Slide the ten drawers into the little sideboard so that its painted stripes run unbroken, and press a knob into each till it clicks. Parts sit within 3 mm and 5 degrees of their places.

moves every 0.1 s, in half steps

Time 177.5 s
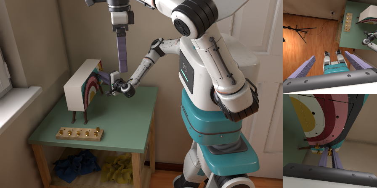C530 R428672609435500576500400500016e517632602 L476593461500600500489500599128e525541405

R486498501
R480498501
R476498502
hold
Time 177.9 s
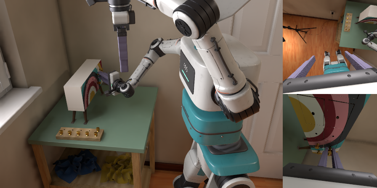C530 R428672609437500577499400500016e515632602 L477592461500600500489500599128e525541405

R476498502
R476498502498494502500
hold
hold
R488498501
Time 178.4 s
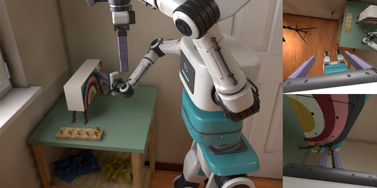C530 R428672609437500578500400500016e515632602 L477592461500600500489500599128e525541405

R500500500
R502500500
hold
hold
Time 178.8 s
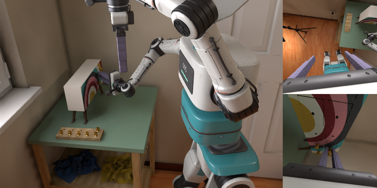C530 R428672609435500576500400501016e516631603 L476593461500600500489500599128e525541405

hold
hold
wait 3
R502500502
hold
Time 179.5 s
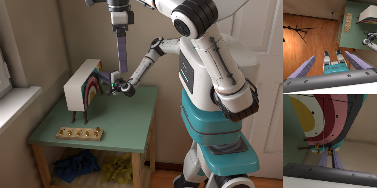C530 R428672609435500576500400501016e517631603 L476593461500600500489500599128e525541405

R500500500
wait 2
R496500500
R494500500
R494498500
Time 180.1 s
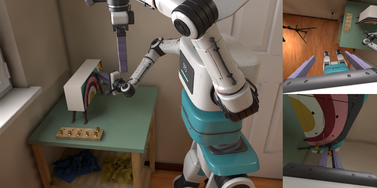C530 R428672609435500576500400501016e516631603 L477592461500600500489500599128e525541405

hold
R494500500
hold
R492498503
R492500501
hold
R494498498
